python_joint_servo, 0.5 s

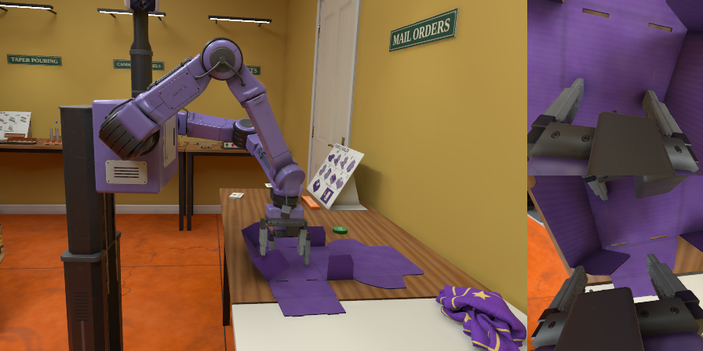R joints 135 3 10 109 -10 -34 -65, 458 -193 898, -2 0 -100, 99 11 -2, 94. L joints 86 4 63 73 -66 -57 -2, 496 -80 818, 3 -25 -97, -99 -11 0, 93. Torso joints 787. Base. Camera 342 -1230 1306, 6 98 -19, 100 -5 4
right.servo_j([2.359, 0.047, 0.179, 1.906, -0.176, -0.597, -1.141])
right.gripper.move(0.094)
left.servo_j([1.501, 0.068, 1.102, 1.276, -1.146, -0.999, -0.032])
left.gripper.move(0.093)
torso.move(0.787)
base.move(0.000, 0.000, 0.000)

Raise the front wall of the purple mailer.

right.servo_j([2.233, 0.048, 0.195, 1.685, -0.153, -0.684, -1.141])
left.servo_j([1.585, 0.082, 1.102, 1.368, -1.112, -1.026, 0.035])
left.gripper.move(0.062)
torso.move(0.786)
base.move(0.000, 0.000, 0.001)
